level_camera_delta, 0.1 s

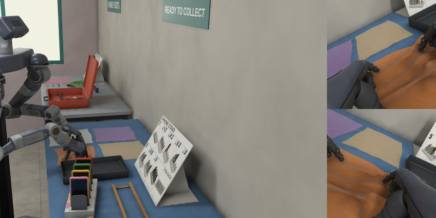R -427 808 1778, -7 96 27, 96 -1 28, 70, tips 15 -14 122, 15 99 125, 6 43 74, -9 40 66, -21 39 60. L -473 808 1921, 8 96 -27, -96 0 -27, 69, tips 16 9 123, 15 -106 124, 6 -43 74, -10 -40 66, -21 -39 59. Base. Camera 820, 1 28 96, 100 -4 0

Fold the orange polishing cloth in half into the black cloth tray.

R499502500500500501483t500503501i500492502m500500500r500501499l500500500 L501501500500500500498t500498500i500500500m500500500r500500500l500500500
